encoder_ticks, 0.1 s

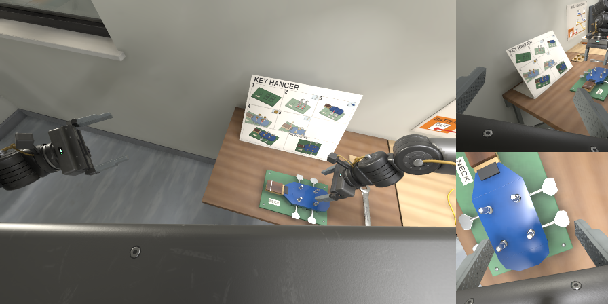R joints 78 68 -121 124 -38 -21 -113, 346 -344 104, 12 26 -96, 91 -42 0, 102. L joints -30 58 23 130 -32 28 -147, 379 296 356, 47 -88 -7, -83 -41 -39, 110. Torso joints 885. Base. Camera 116 2 744, 50 0 -87, 1 -100 0
2935,2827,675,3465,1611,1814,765,102,1708,2709,2312,3523,1686,2366,375,110,885,0,0,2048

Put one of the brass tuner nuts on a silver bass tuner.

2988,2856,647,3399,1576,1873,756,62,1707,2710,2313,3522,1686,2367,375,110,885,0,0,2048
